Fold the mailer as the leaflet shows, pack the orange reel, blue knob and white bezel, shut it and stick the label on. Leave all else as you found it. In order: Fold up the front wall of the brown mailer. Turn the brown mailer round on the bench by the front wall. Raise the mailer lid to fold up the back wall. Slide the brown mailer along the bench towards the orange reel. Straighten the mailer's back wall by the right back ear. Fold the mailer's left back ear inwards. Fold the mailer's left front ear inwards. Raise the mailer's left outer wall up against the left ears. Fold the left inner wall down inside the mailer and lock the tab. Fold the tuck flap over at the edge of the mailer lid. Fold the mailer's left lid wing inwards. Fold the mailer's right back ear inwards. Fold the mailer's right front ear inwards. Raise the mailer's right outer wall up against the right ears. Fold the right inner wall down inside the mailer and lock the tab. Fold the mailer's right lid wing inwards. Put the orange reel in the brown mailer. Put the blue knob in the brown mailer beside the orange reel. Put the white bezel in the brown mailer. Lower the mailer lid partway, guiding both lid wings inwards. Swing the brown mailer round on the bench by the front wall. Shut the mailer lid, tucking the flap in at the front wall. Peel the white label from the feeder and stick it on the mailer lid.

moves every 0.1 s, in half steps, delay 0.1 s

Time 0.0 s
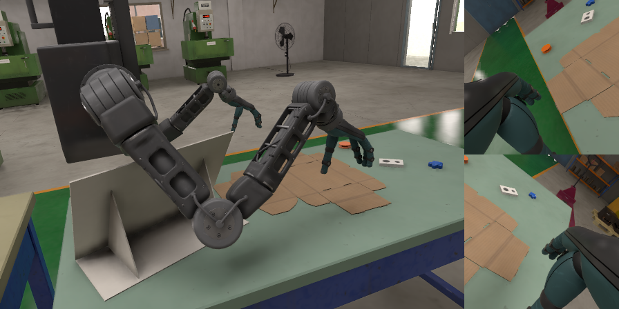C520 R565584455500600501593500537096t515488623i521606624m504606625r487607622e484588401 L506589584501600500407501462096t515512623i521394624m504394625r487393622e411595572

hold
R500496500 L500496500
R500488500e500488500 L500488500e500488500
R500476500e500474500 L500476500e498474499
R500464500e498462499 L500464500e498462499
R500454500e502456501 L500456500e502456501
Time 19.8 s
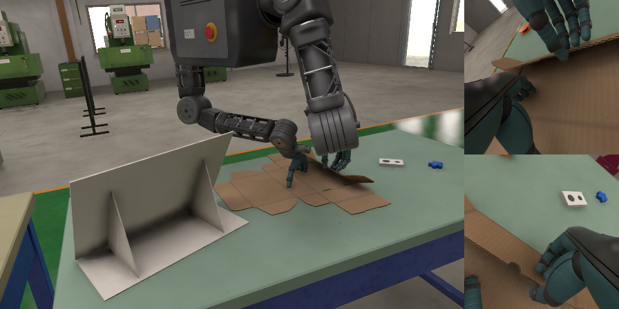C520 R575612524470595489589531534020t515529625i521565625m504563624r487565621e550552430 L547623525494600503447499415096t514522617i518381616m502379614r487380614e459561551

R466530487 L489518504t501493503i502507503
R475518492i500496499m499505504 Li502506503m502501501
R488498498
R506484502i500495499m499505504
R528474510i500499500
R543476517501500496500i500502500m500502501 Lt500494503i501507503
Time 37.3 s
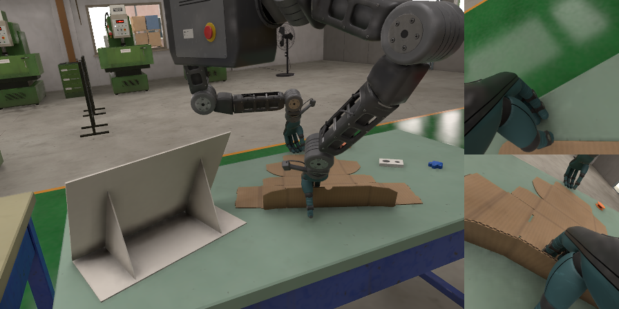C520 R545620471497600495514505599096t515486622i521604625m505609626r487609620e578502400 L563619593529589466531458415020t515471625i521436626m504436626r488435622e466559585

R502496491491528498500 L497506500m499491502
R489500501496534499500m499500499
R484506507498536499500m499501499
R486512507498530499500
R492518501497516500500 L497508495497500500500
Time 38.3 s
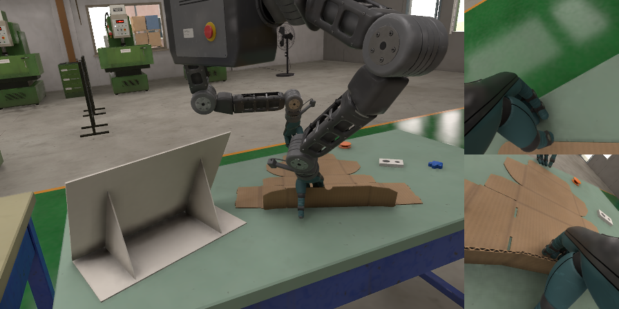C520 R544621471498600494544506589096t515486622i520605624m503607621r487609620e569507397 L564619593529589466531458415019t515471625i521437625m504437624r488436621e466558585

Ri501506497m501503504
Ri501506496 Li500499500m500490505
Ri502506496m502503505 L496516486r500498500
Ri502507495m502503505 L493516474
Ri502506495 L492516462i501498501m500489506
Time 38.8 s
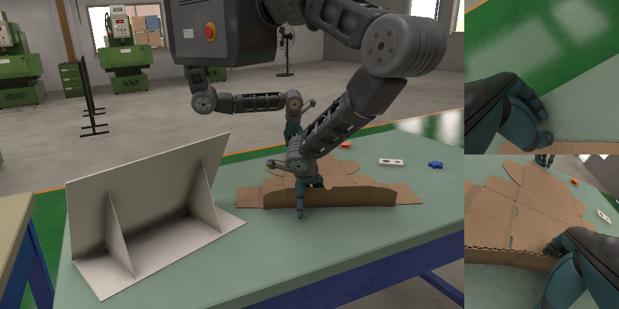C520 R543621471498600496546505589096t515486622i521608623m503608621r487609620e568507397 L564619592529590466531458415019t515471625i521436625m504437624r488435621e466558585

R499530489484496507500i500502500m502503506 L491516461r500499501
Ri499497503 L491514467495500503500i500499500m499489505
Ri499495504m502501506 L495512478487500518500
L499508486482500531500r499501500e563490506
R496500502500500500500t500499500i500499500r500501499 L494500501501500498500i500501500m499490504e494500501
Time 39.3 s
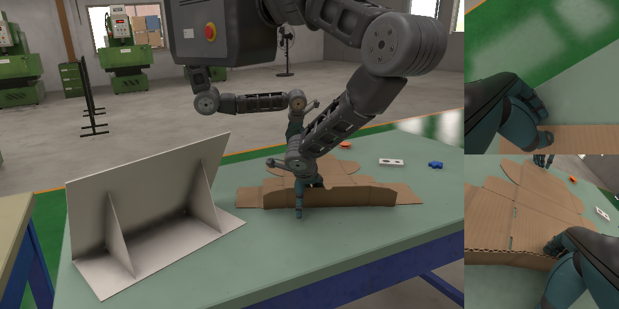C520 R543621470497600495548506588096t515486622i521610623m504611623r487609620e568507397 L564619587522590463535457417021t515471625i521435625m504435626r488431623e469559583

Lm499491503r499507498
Rm500498500 L484504500m499493502
R505504497m499501497
Rm499502497 Lr501500500
R498502496m498500497 Lm500495501
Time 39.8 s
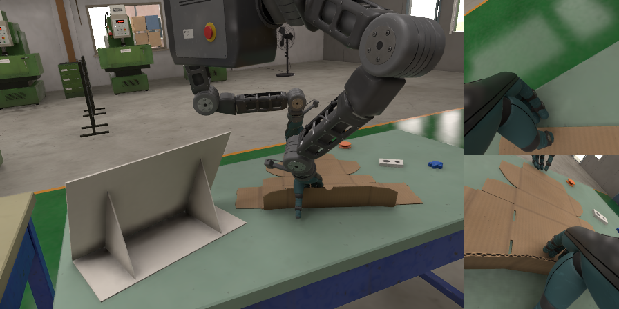C520 R542620471498600497548503588096t515485622i521609622m506611625r487610620e568507397 L564618588525590465533458416022t515471625i521436625m503433627r487436621e468559583

R500496497m498498498 L499500504
R500488497m498497499e517490504 L500494513m500496500r500499500e496496517
R498478499m500499500e526486506 L499478517499500494500e488494524
R499476502m500500501e526484506 L497462519501500490500m501503499
R499482502 L497468510m501506498
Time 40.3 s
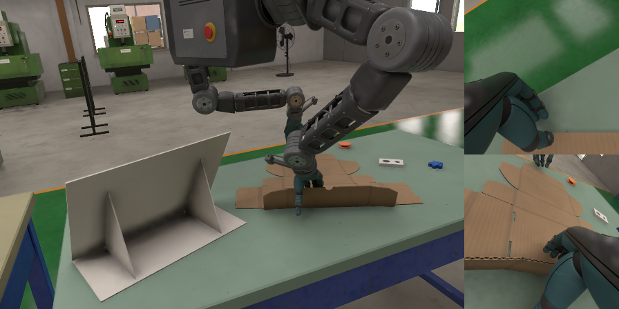C520 R542617471497600496548505588096t515485622i521609622m504610623r487610620e571505397 L564615590528589465532457416024t515471625i521436625m503429627r488435621e468558586

R498494499 L499486502500500497500
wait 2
Lm500501500
hold
L500502500
L500504500
hold
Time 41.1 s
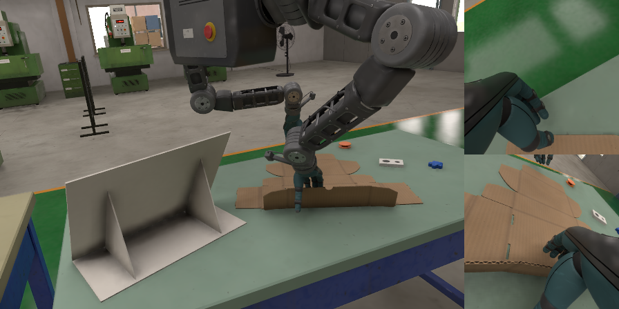C520 R542616470497600496548506588096t515485622i521609622m504610624r487610620e573504398 L563612591530589465531456416020t515471625i521436625m504436626r488435621e465558587

hold
hold
R502500501
R504500501 L499500502500498500500 B500500499
R506500502500498500500 L499500504 B499501497
R506502505 L499500507500498500500 B498501495
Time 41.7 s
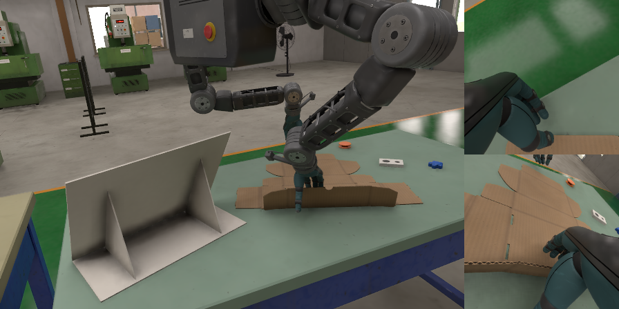C520 R542616471497600495548506588096t515485622i521609622m504610624r487610620e573503398 L563612591530589465532456416020t515471625i521436625m504436626r488435621e465558587

R506502508500498500500 L497502510500498500500 B497501493
R509500508500496500500 L495502509500496500500 B497501492
R512500510500496500500 L496500512500496500500 B496501490
R516500513500496500500 L496500515500496500500 B496501489
R516500512500494500500 L495500516500494500500 B495502487
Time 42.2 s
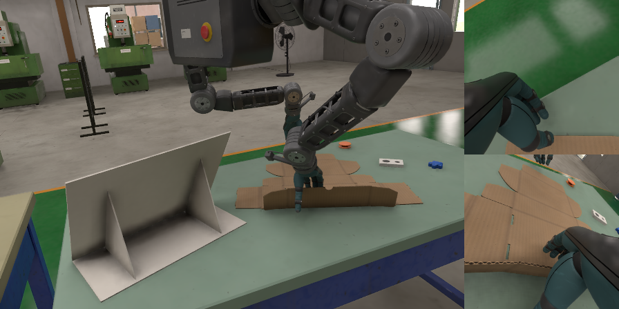C520 R542616471497600495548506588096t515485622i521609622m504610624r487610620e570503396 L563612591530589465531456416020t515471625i521436625m504436626r488435621e465558587

R519500515500494500500 L492502519500494500500 B495502486
R519500517500494500500 L491500521500494500500 B494502484
R521500518500494500500 L493500522500494500500 B493501483
R523500519500492500500 L494500523500492500500 B492502482
R526500518500492500500 L491502523500492500500 B492502481
